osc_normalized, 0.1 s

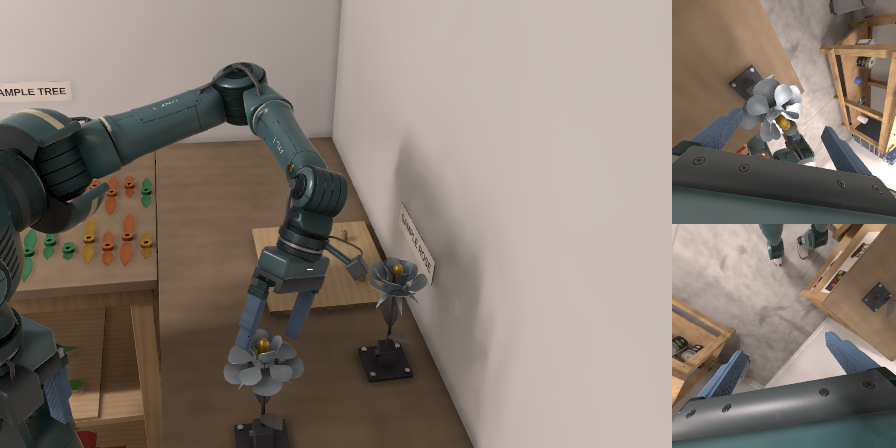R 387 -153 1241, 0 0 -100, 0 100 0, 110. L 437 216 1125, -5 -47 -88, -10 -87 47, 110. Base. Camera 825 -409 1800, -36 75 -55, 88 47 6

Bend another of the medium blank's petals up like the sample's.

[0.000, 0.000, 0.000, 0.000, 0.000, 0.000, -1.00, 0.001, 0.004, -0.023, 0.001, 0.005, -0.212, -1.00, 0.000, 0.000, 0.000]
